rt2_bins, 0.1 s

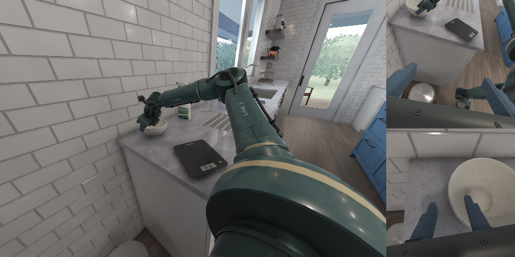R 642 -420 996, 64 -10 -76, 11 -97 22, 45. L 420 92 1195, -3 -83 -55, -100 0 5, 110. Camera 84 -74 1284, 53 -73 -44, -81 -59 0

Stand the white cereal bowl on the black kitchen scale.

0 133 127 122 128 128 128 242 128 128 128 128 128 128 0
